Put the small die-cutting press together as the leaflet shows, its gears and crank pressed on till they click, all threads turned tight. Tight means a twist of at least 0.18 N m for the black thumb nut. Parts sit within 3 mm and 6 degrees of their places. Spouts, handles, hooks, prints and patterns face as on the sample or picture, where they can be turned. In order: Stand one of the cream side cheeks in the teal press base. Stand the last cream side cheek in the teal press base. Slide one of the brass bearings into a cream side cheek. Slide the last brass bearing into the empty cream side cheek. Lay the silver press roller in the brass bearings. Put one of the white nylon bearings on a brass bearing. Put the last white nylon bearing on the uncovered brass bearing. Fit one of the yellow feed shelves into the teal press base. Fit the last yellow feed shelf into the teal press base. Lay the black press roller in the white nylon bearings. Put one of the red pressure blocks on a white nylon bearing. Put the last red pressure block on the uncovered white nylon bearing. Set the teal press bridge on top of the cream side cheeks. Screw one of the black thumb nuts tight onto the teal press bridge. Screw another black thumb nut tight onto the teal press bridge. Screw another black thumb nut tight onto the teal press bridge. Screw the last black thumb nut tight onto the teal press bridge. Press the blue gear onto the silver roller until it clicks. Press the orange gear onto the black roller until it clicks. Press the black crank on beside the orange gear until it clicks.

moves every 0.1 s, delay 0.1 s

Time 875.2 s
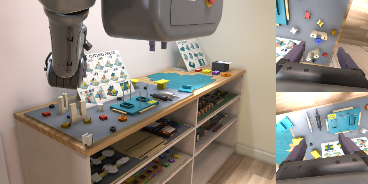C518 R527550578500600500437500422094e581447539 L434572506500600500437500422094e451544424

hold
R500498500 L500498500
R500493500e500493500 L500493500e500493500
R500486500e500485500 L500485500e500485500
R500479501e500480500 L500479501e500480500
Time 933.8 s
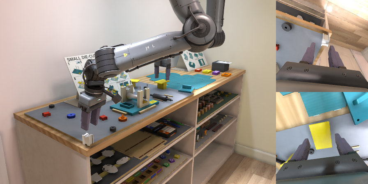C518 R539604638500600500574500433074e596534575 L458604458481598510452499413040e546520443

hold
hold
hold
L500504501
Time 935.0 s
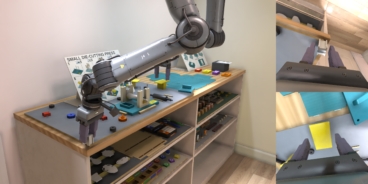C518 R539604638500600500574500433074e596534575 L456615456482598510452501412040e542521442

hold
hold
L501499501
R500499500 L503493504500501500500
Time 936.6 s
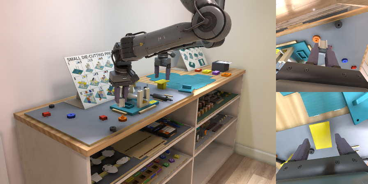C518 R539603638500600500574500433074e595534574 L485593501492598519408500461022e555512439

L528484545501519500500
L529485544501519499500
L530485544500519499500
L530485544500519500500
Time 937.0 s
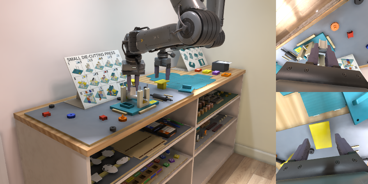C518 R539603638500600500574500433074e595534574 L497586521498598521401500488022e544515433

L529484543500519500500
L529484544500519500500
L530484546501519499500
L529485544500519499500
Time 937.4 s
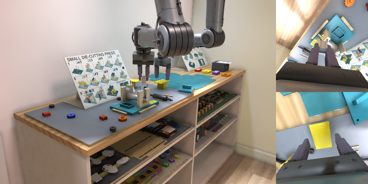C518 R539603638500600500574500433074e596534574 L510579540503598520402499518022e529524440

L530485544500519499500
L529488544500519500500
L529492544501519500500
L528501542501518500500
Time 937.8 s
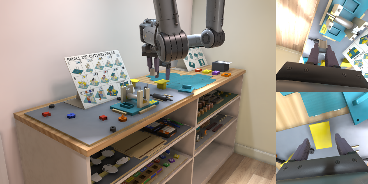C518 R539603638500600500574500433074e596534574 L523573559509598518411500545022e530530459

L525510537500516500500
L515515523500511500500
L507516510
L502511501500501499500
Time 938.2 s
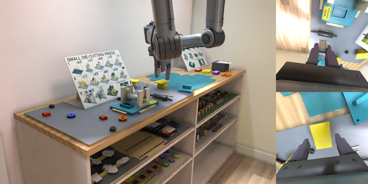C518 R539603638500600500574500433074e596534574 L531577573512598516422500563022e527533475

L500504500
hold
hold
B500501500
B500509500
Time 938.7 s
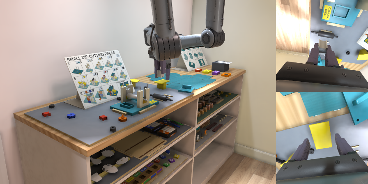C518 R539603638500600500574500433074e595534574 L532579573513598516422500563022e527533476

B500523500
B501538501
B501549501
B501554501
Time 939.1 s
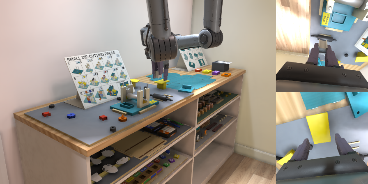C518 R533603631500600500574500433074e589534567 L526579566513598516422500563022e521533469

B500553501
B500546501
B500534500
B500518500
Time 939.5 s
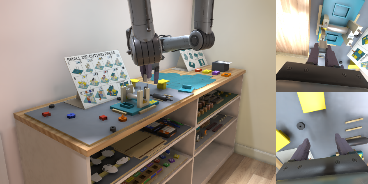C518 R518603613500600500574500433074e575534550 L511580548513598516422500562022e507533451

hold
hold
hold
hold
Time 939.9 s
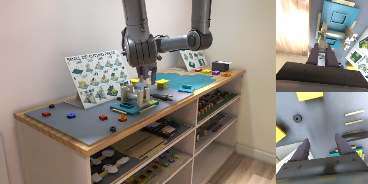C518 R516603610500600500574500433074e572534546 L508579545513598516422500562022e504533447

hold
hold
L500508501
L500515501
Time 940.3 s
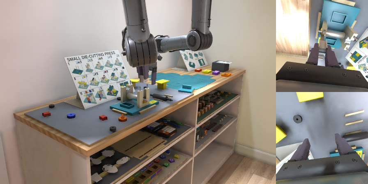C518 R516603610500600500574500433074e572534547 L508579545513598516422500562022e504533448

L500518501
L501517501
L500510500
L500503500501500500500
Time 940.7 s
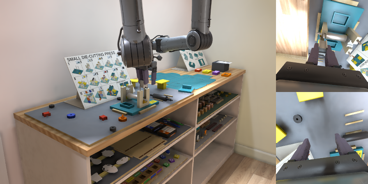C518 R516603610500600500574500433074e572534546 L508587545513598515422500562022e500533448

hold
hold
hold
hold
L501499500
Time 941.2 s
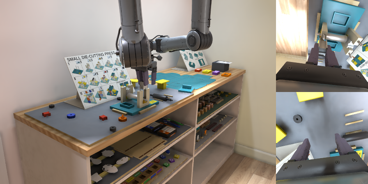C518 R516603610500600500574500433074e572534546 L508588545513598516422500562022e499533447

L501499501
hold
hold
hold
L500503500500501500500
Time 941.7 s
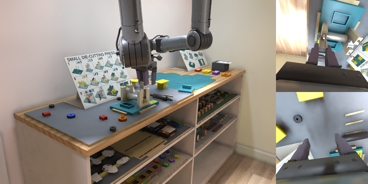C518 R516603610500600500574500433074e572534546 L509587545513598516422500562022e499533447

L499506499
L499507499500501500500
L500505500
L500503500
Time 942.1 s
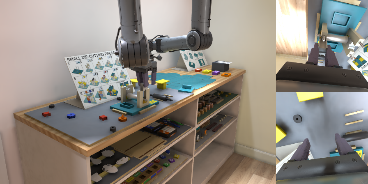C518 R516603610500600500574500433074e572534546 L508590545513598516423500564022e498533447

hold
hold
hold
L500503500
L500508500
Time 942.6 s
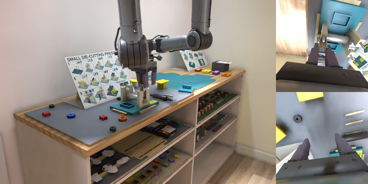C518 R516603610500600500574500433074e572534546 L508590545513598516423500564022e498534447

L500516500
L500521500
L500519500
L500515500
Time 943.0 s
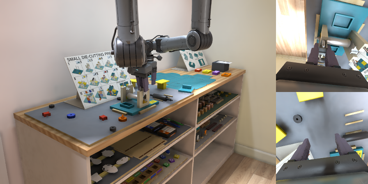C518 R516603610500600500574500433074e572534546 L508595545513598516423500564022e495534448

L500511500
L500507500500500500511
L500503500
hold
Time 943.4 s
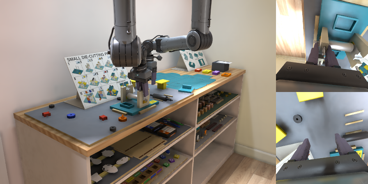C518 R516603610500600500574500433074e572534546 L508601545513598516423500564022e492534449

hold
R501500501 L500499500
R504499505 L500492500
R510498511 L499484499500499500507
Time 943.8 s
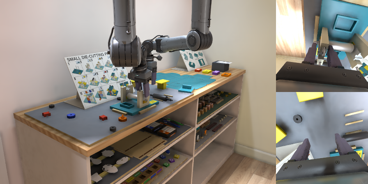C518 R516603610500600500574500433074e572534546 L508602545513598516423500564033e492534449

R518497522 L496474495499495500500
R526496531 L492470488498490501500
R530495536 L482480477497479502500
R531496536 L471494465496469502500
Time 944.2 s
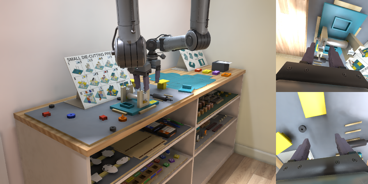C518 R523602619500600500574500433074e570534549 L507591543511598516418500557040e496534445

R530499535 L465506462495465502500
R528501533 L464514465495464501500
R520505524 L462520470495464501500
R511508512 L460522473495465500500
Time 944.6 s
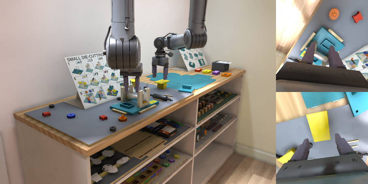C518 R536601635500600500574500433074e570533558 L493593527502599512401501510040e491532430

R504506504 L458523476495466499500
L459524480495467499500
R500500501 L460524484495469499500
L462524488496472498500
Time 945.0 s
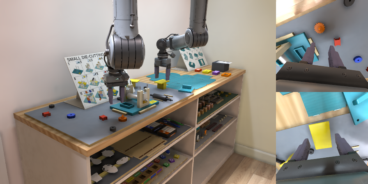C518 R539604638500600500574500433074e572532562 L477601517499600506406501465040e494531427

L474520493498480498500
L486515496499489500500
L494508498499496501500
hold
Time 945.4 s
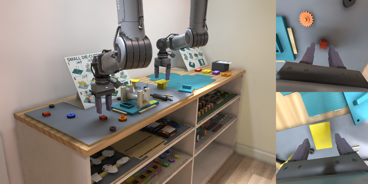C518 R539604638500600500574500433074e572532562 L463612512500600500426500433040e498532433

hold
L500500500
hold
hold
R500503500
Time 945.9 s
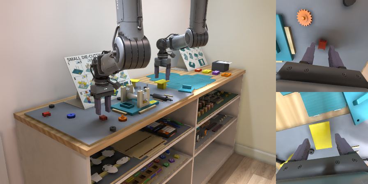C518 R539604638500600500574500433074e572532562 L462612512500600500427500432040e497532433

R500507500
R500512501
R500515501
R500513500
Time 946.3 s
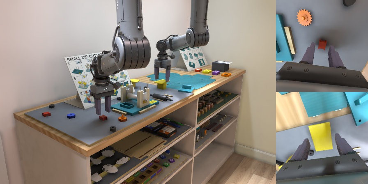C518 R539607638500600500574500433074e574531563 L462612512500600500427500432040e497532433

R500509500
hold
hold
R500500500
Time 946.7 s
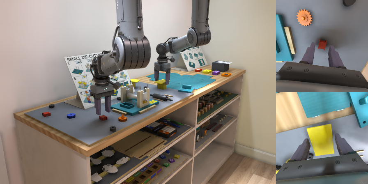C518 R539611639500600500574500433074e576531565 L462612512500600500427500432040e497532433

R500500499500500500460
R500500500500500500460
R500500500500500500460
R500500500500500500460
R500500500500500500460
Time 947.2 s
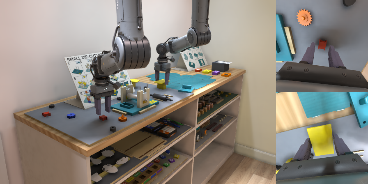C518 R539611639500600500574500433058e576531565 L462612512500600500427500432040e497532433

R500500500500500500490
R499497498500500500490
R498491495500500500490
R493487485
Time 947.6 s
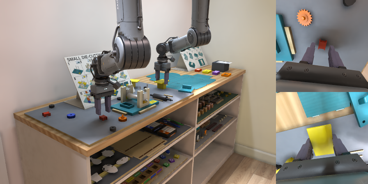C518 R539610638500600500574500433057e576531564 L463612512500600500427500432040e497532433

R487486471
R483488461500499500500
R481490457
R480492456500499499500
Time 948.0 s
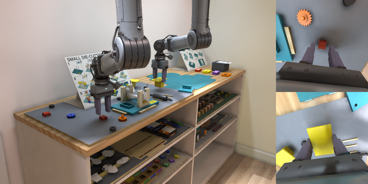C518 R533604625500600500575501434057e574533553 L462612512500600500427500432040e497532433

R479494454
R480496454499499500500
R480496455
R480496455500499500500
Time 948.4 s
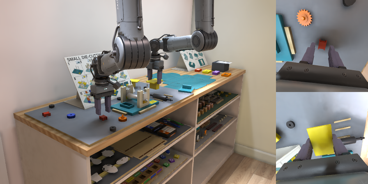C518 R524601604500600500576500435057e576533540 L463612512500600500427500432040e497532433

R480496455500498500500
R480496455
R479497455
R480499456500499500500
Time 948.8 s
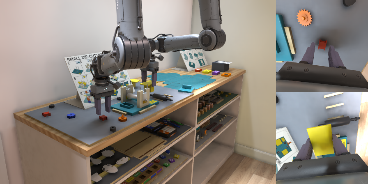C518 R515600584501600500577500436057e583532534 L462612512500600500427500432040e497532433

R481500457
R485503465499499501500
R490506477
R495506489
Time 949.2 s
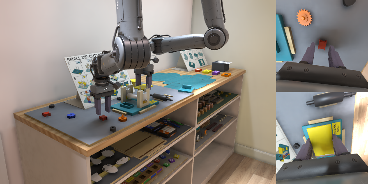C518 R509600568500600500578500437057e589531538 L462612512500600500427500432040e497532433

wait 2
R500500500
hold
R500501501
R500504501501500499500
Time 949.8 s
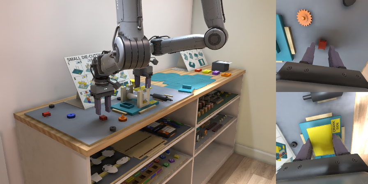C518 R507602565500600500578500437057e590531539 L462612512500600500427500432040e497532433

R500507501
R500506501
R499504500
hold
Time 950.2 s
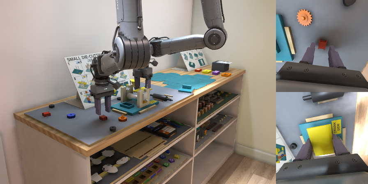C518 R507604566501600501578500437057e590531542 L462612512500600500427500432040e497532433

hold
hold
R500502500
R500504500
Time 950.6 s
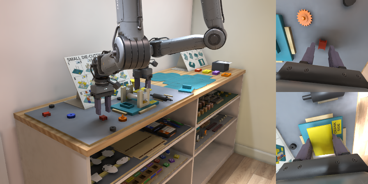C518 R507605566501600501578500437057e590531543 L463612512500600500427500432040e497532433

R500505500
R500505500500500500512
hold
hold
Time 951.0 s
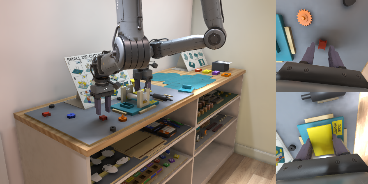C518 R507607566501600501578500437057e590531544 L463612512500600500427500432040e497532433

hold
R500499500
R500492502
R500484507500503500505
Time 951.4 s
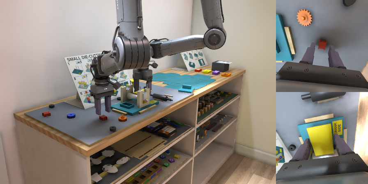C518 R507606566501600501578500437069e590531544 L462612512500600500427500432040e497532433

R501477521500509500500
R502475536500515500500
R501480546500520500500
R500487551500522500500
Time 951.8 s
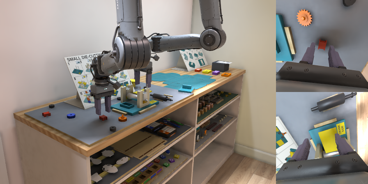C518 R508596577500600500566500425074e585532535 L463612512500600500427500432040e497532433

R498492554500523500500
R495495555500524500500
R492497554501524500500
R490497554501524500500
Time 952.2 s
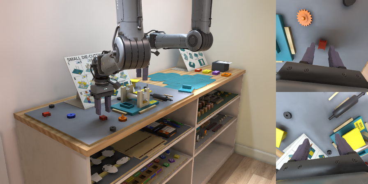C518 R506593601500600499536499407074e570534537 L462612512500600500427500432040e497532433

R487498554501524499500
R484498553500524500500
R483501551500524500500
R481506549501523500500 L500500500
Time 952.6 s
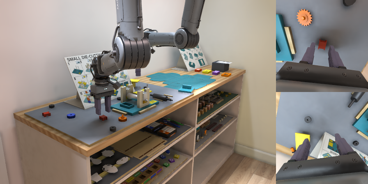C518 R500593624500600499500499400074e559533553 L462612512500600500427500432040e497532433

R480514545501520500500
R481521539501518500500
R488523524501512500500
R495520510
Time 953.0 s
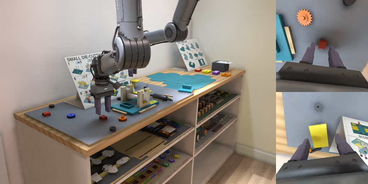C518 R492599642500600500470500404074e548527572 L462612512500600500427500432040e497532433

R499513501
hold
R500500500500500500500
hold
hold
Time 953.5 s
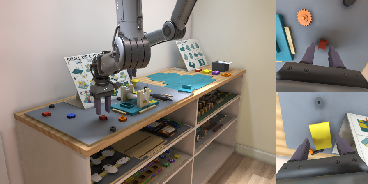C518 R491604644500600500469500405074e546525576 L462612512500600500427500432040e497532433

R500503500
R500507500
R500512501500500501500
R501515501
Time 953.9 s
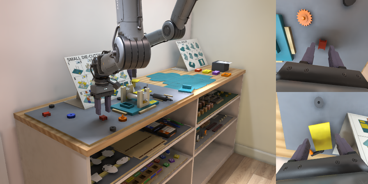C518 R491606644500600500469500405074e546525577 L462612512500600500427500432040e497532433

R501513500
R500508500501500500460
R500504500500500500460
R500502500500500500460
